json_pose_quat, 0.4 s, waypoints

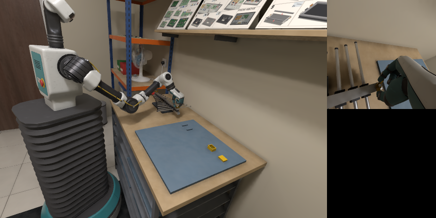R 589 -391 102, 1 0 -100, 43 -90 0, 7, tips 7 30 124, 17 61 125, 7 43 73, -10 41 64, -22 40 58. Base. Camera -291 -924 542, 73 54 -42, 63 -77 9
{"arm": {"position": [0.589, -0.391, 0.102], "rotation": [0.001, -0.975, -0.220, -0.006], "gripper": 0.007, "thumb": [0.007, 0.030, 0.124], "index": [0.017, 0.061, 0.125], "middle": [0.007, 0.043, 0.073], "ring": [-0.010, 0.041, 0.064], "little": [-0.022, 0.040, 0.058]}, "base": [0.000, 0.000, 0.000]}

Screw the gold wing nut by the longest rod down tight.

{"arm": {"position": [0.588, -0.392, 0.101], "rotation": [0.001, -0.987, -0.162, -0.004], "gripper": 0.000, "thumb": [0.016, 0.035, 0.124], "index": [0.016, 0.058, 0.125], "middle": [0.007, 0.043, 0.070], "ring": [-0.010, 0.041, 0.061], "little": [-0.021, 0.040, 0.056]}}
